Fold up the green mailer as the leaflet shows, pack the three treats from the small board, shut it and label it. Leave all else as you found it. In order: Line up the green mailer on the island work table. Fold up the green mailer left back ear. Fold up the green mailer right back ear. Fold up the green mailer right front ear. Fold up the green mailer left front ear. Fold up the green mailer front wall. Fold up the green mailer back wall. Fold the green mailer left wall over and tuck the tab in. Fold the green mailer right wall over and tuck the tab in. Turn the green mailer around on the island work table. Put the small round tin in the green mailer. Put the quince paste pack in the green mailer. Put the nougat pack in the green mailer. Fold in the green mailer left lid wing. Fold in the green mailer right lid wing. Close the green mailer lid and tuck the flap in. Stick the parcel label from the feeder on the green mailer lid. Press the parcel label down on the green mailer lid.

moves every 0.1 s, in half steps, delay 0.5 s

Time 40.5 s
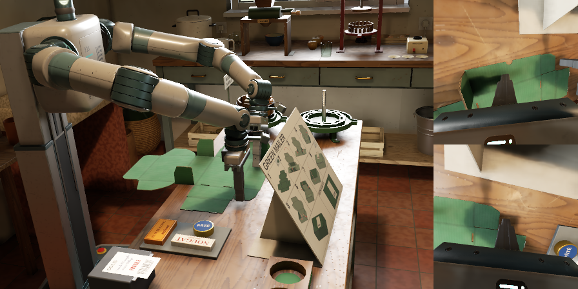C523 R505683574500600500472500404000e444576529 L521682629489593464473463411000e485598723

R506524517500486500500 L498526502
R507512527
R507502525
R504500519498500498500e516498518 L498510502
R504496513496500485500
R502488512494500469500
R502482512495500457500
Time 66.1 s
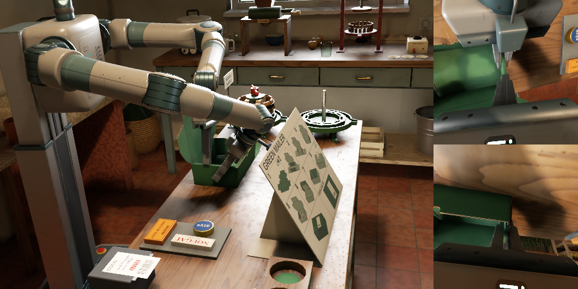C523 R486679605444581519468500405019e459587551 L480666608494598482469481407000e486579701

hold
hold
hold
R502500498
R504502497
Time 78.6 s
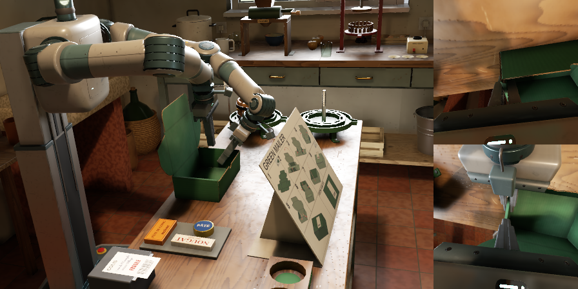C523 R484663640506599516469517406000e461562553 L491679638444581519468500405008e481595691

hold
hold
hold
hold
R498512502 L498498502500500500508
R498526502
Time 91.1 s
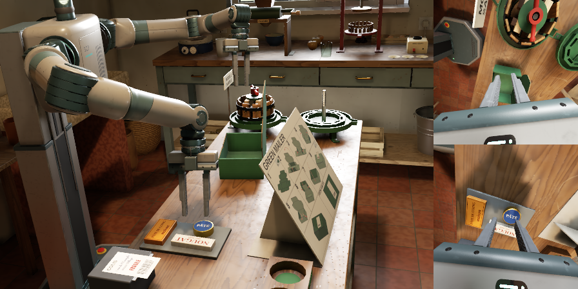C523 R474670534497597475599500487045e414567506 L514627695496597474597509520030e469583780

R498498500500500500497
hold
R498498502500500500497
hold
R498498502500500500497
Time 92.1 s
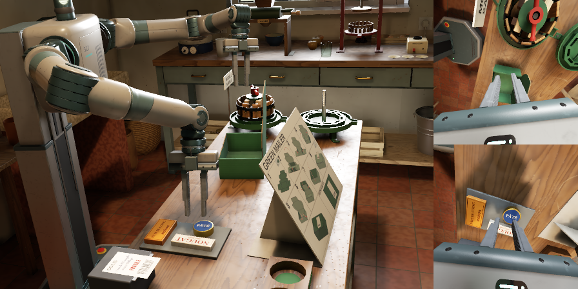C523 R474670534496597474599500487030e414567506 L514627695496597474597509520030e469583780

R498498500500500500497
hold
R498498502500500500497
hold
R500498502500500500497
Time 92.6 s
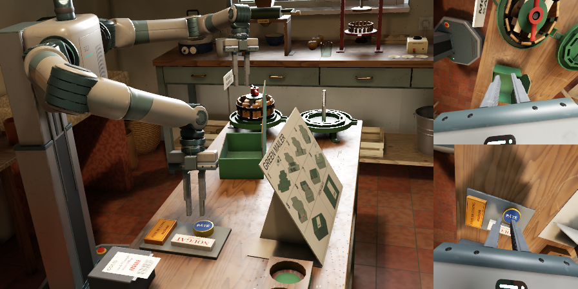C523 R474670534497597475599500487024e414567506 L514627695496597474597509520030e469583780

hold
R498498502500500500497
hold
R498498502500500500497
hold
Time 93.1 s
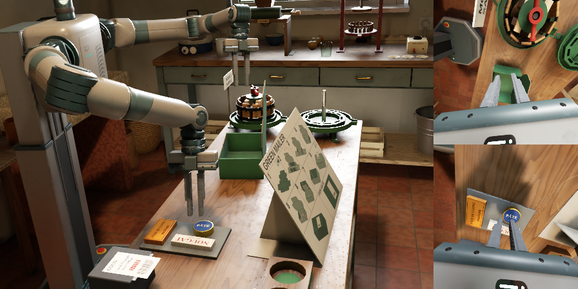C523 R474670534497597475599500487015e414567506 L514627695496597474597509520030e469583780

R498498500500500500497
hold
R498498500500500500540
R498498502500500500540
R498498502500500500540
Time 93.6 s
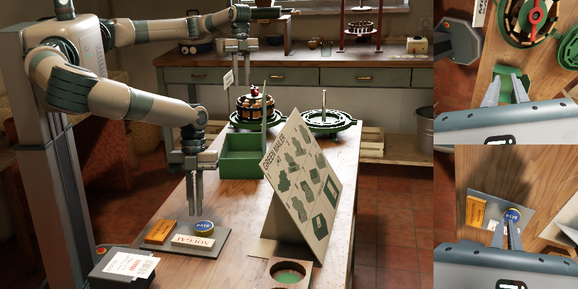C523 R474670534497597475599500487009e414567506 L514627695496597474597509520030e469583780

R498498502500500500539
hold
hold
R500500500
R506510499
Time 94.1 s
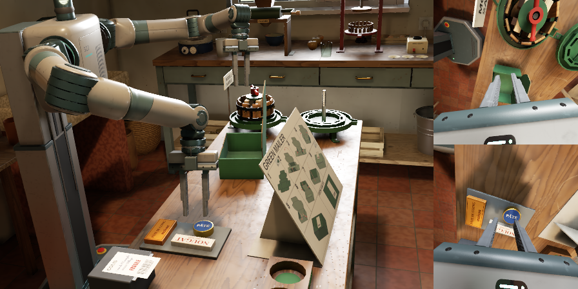C523 R474670534496597475599500487043e414567506 L514627695496597474597509520030e469583780

R510522497
R516542498
R517554496e534522518
R514554498
R508542499
R504524501
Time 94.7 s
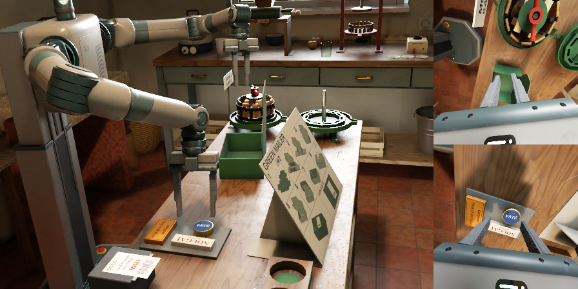C523 R474671534496597475599500487082e414568506 L514627695497597474597509520030e469583780

hold
hold
hold
R500498502498498498497
R498498502498498498497
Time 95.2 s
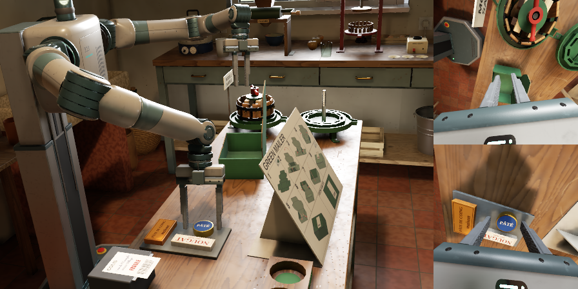C523 R477680533496597475599501487082e419572509 L514627695496597474597509520030e469583780

R498498502
R498498500500500500497
hold
R498498500500500500497
R498498502
R498498502500500500497
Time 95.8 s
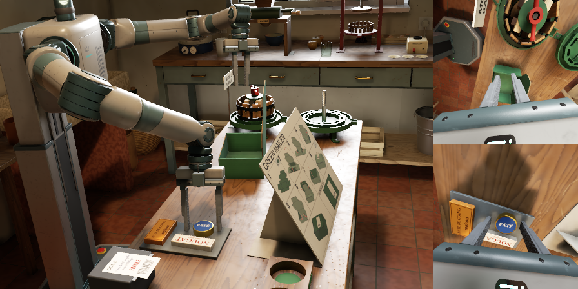C523 R478682533497597474599500488079e420572509 L514627695496597474597509520030e469583780

hold
R498498502500500500497
hold
R498498502500500500497
hold
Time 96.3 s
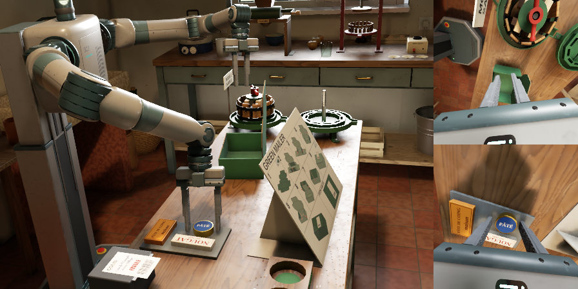C523 R478682533497597474599500488073e420572509 L514627695496597474597509520030e469583780

R498498500500500500497
hold
R498496500500500500497
hold
R498496502500500500497
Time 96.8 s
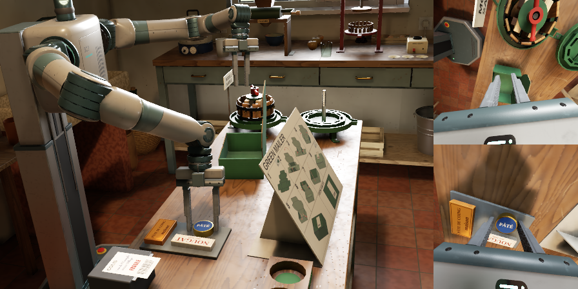C523 R478682533497597474599500488064e420572509 L514627695496597474597509520030e469583780

hold
R500498502500500500497
hold
R498498502500500500497
R498498502500500500497
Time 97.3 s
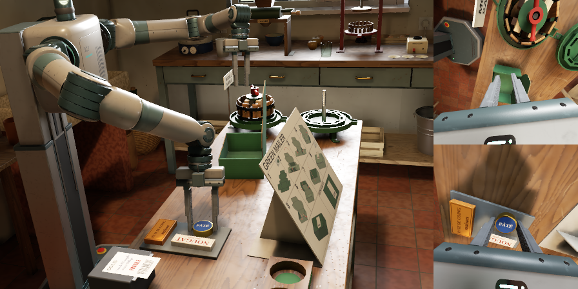C523 R478682533497597474599500488057e420572509 L514627695496597474597509520030e469583780

R498498500500500500497
R498498500500500500497
R498498500500500500497
R498492502500500500497
R492472501500500500497
R488448502500500500497
R479432503500500500497
R475432503
R479452503
R488474502500502500497
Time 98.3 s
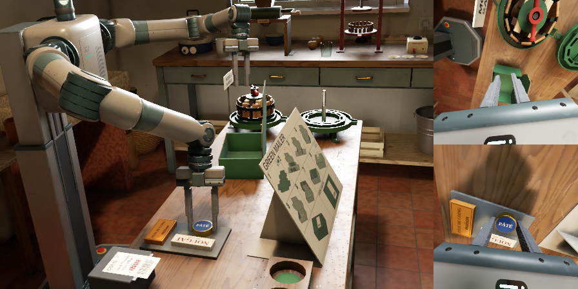C523 R478682533497597474599500488056e420572509 L514627695496597474597509520030e469583780

R496492501500500500497
R500498502500500500497
R500498502500500500497
R498498502500500500497
R504488513
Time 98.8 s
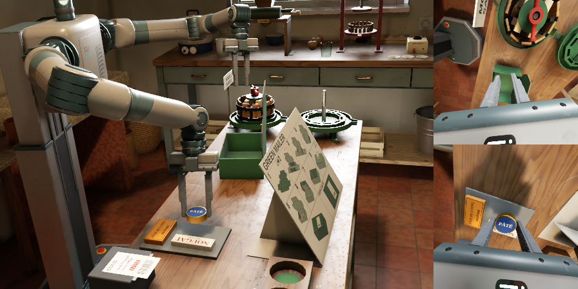C523 R474670534497597475599500488056e414568506 L514627695497597474597509520030e469583780

R514474534e532486518
R530460568500490500500e553474531
R543450606498472500500e577470548
R552454634498446500500e587470559
R554464650500420500500e594474570
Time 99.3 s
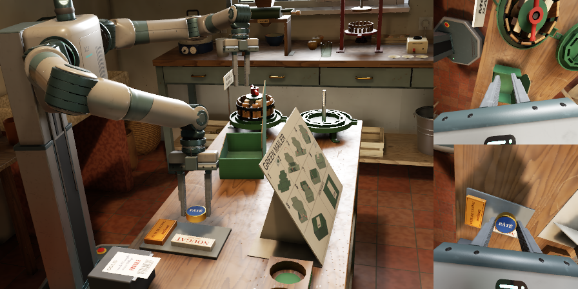C523 R474670534497597475599500488056e414568506 L514627695496597474597509520030e469583780

R553474658500404500500
R550480660502396500500
R550484660502392500500
R551484658502392500500e573486576
R553486656500392500500e572484582
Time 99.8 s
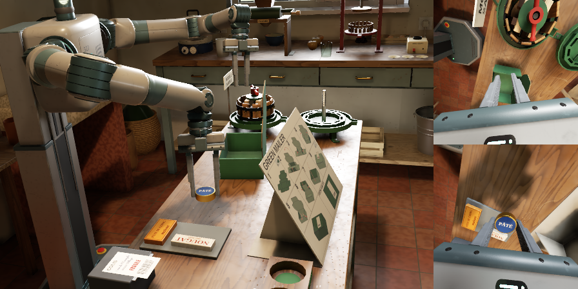C523 R482662552502596474600500506056e424563512 L514627695496597474597509520030e469583780

R555486656500392498500e566484581
R557490656500402498500
R559494657502420498500 L498498500
R561498655502446500500
R563498655
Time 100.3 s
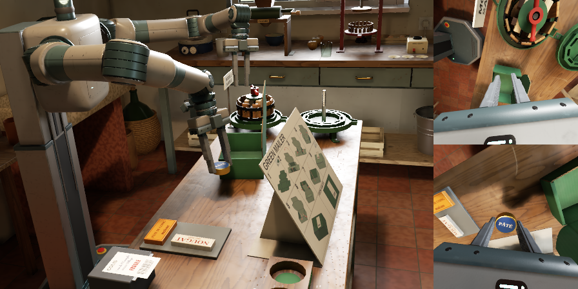C523 R493659584518597482568501573056e441559527 L514627695496597474597509520030e469583780

R566506651e571520640
R566522645e564532645
R563554623500498498497
R555594592500500498497
R540612553500500498497
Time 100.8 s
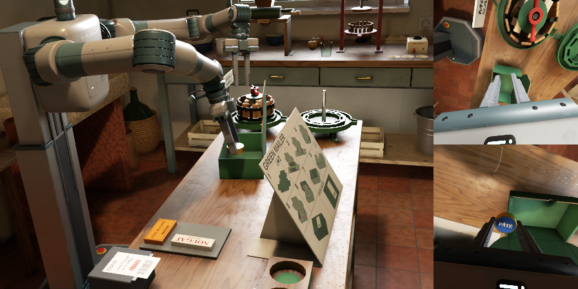C523 R506658617525597496515500599056e456558546 L514627695497597474597509520030e469583780

R521610523502500498497
R508584503502500496497
R499560496
R497536496
hold
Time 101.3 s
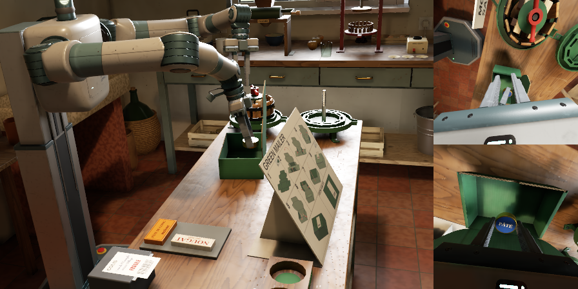C523 R519665642525597496512501599056e469565574 L514627696497596474597509520030e469583780

R498506498
hold
hold
hold
hold
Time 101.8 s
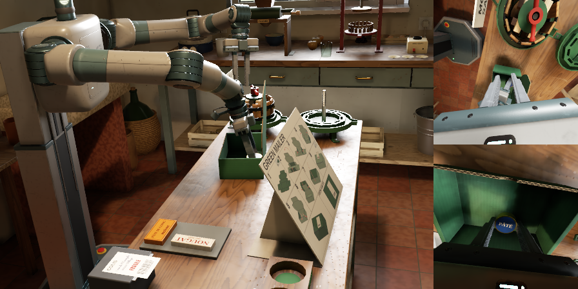C523 R521683646526597497512500599056e470578579 L514627695497596474597509520030e469583780

R499498496
R499498494
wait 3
R496498499500500500510
hold
hold
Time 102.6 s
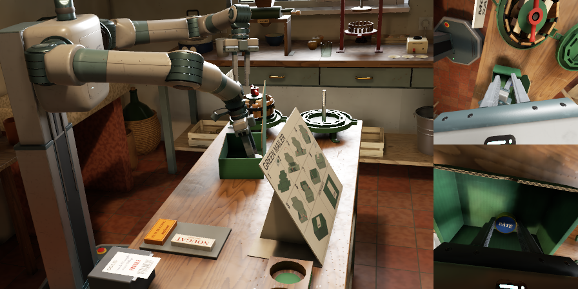C523 R522684645526597497512500599056e470579579 L514627695496596474597509520030e469583780

hold
hold
R496480498
R494454497
R485412494
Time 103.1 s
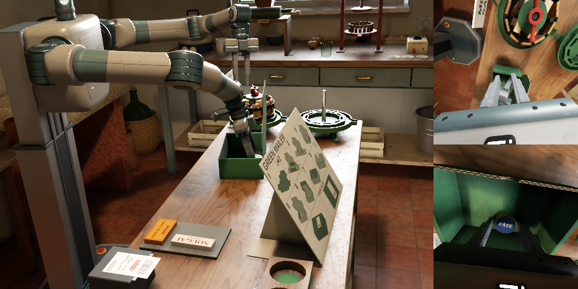C523 R522684645526597497512500599066e470579579 L514627695496596474597509520030e469583780

R471376488e492416469
R450370463500514500500e484404452
R428392428500534500500
R413432394500566502500
R405466371500594502505
R403486359500614502500
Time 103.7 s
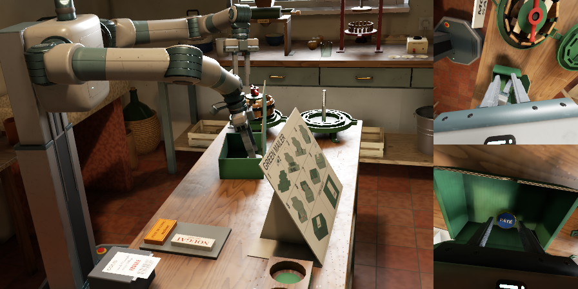C523 R520675645526597497512500599066e470575578 L514627695496596474597509520030e469583780

R401496355500622502500e462492417
R400498352500626502500e457496412
R400500352500626502500e449500407
R400502352500628502500
R400506352498628502500
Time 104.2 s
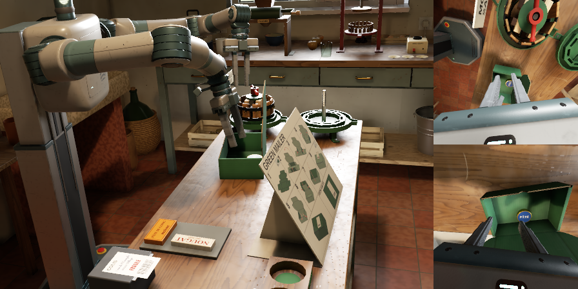C523 R505658628523597488548499588071e465559564 L514627695496596474597509520030e469583780

R400510352498610502500
R401512355498582502500e402514381
R401512355500550502500e390510385
R403510357
R401512356
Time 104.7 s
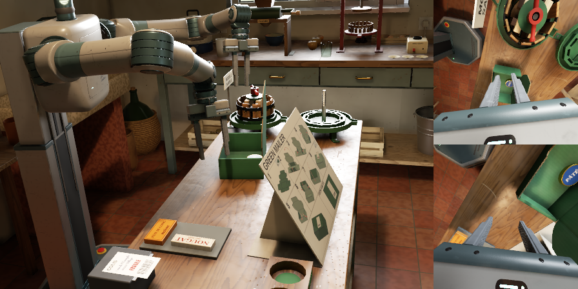C523 R485658598505597476599499517071e455558544 L514627695496596474597509520030e469583780

R401514358
R403522359e339548405
R406534363e341552421
R419544379e356556440
R433548405e388548460
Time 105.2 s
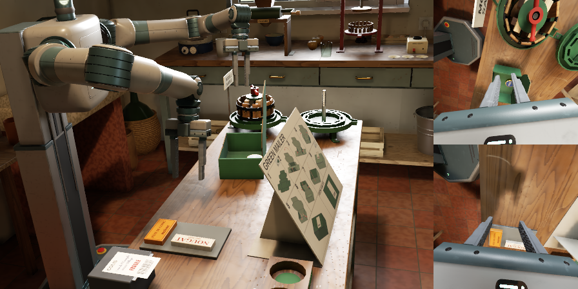C523 R465660567492597476595500469071e433560519 L514627695496596474597509520030e469583780

R457536438
R478520469
hold
hold
hold
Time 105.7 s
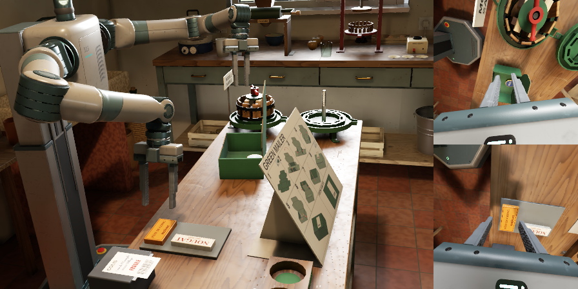C523 R446667539492597476595500469071e399569500 L514627695497597474597509520030e469583780

hold
hold
hold
R499498504
R499498506
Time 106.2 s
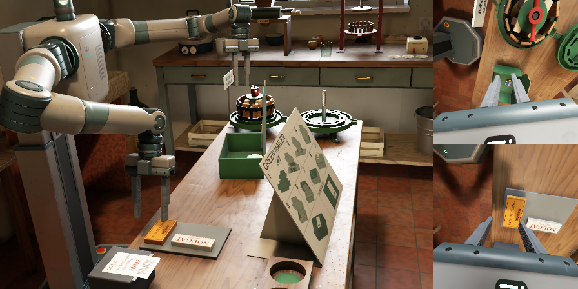C523 R443671534492597476595500470071e390573497 L514627695496597474597509520030e469583780

hold
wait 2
R504506502
R511518505
R519538506
R523552507
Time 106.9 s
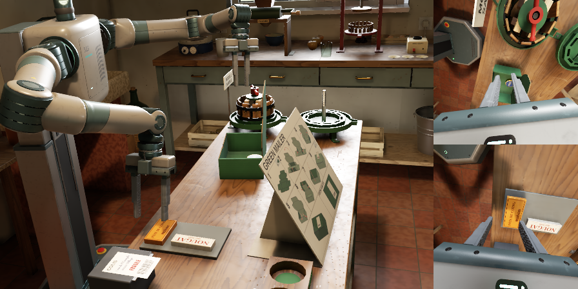C523 R443671534492597476595500469071e390573497 L514627695496597474597509520030e469583780

R519552506
R512544503
R504526502
hold
R498502502500498498500
hold
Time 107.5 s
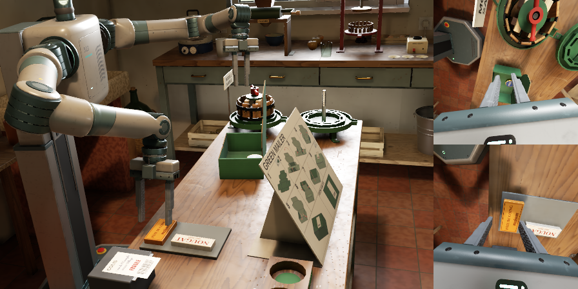C523 R445676535492597476595501470071e395574498 L514627695497597474597509520030e469583780

hold
R500498502500500500497
R500498502500500500497
R500498502500500500497
R498498500500500500497
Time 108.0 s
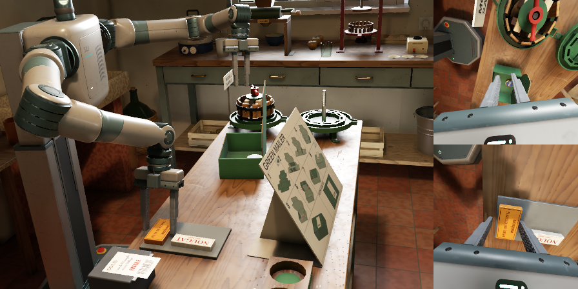C523 R447682535492597476595500469071e398577499 L514627695497597474597509520030e469583780

R498498500500500500497
R498498500498500500497
R498498502498500500497
R498498502500500500497
R498498502500500500497
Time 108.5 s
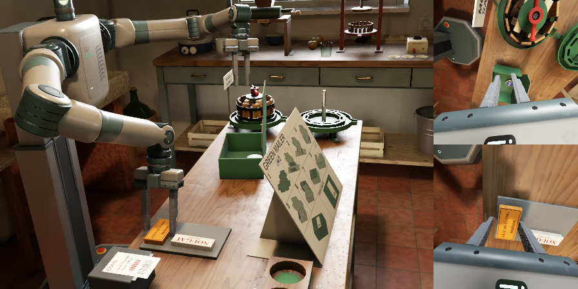C523 R447682535492597476595500470067e398577499 L514627695496597474597509520030e469583780

R498498502500500500497
R498498502500500500497
R498498502500500500497
R498498502500500500497
R498498502500500500497
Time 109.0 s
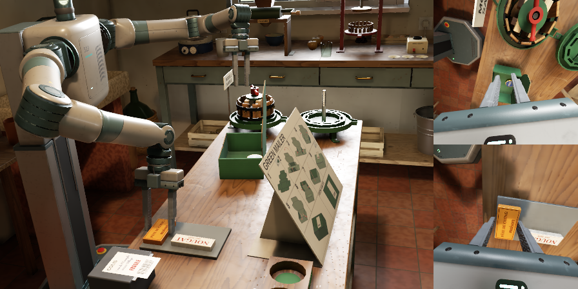C523 R447682535492597475595500470059e398577499 L514627695496597474597509520030e469583780

hold
R498498502500500500497
R498498502500500500497
R498498502500500500497
R498498502500500500497
R498498500500500500497
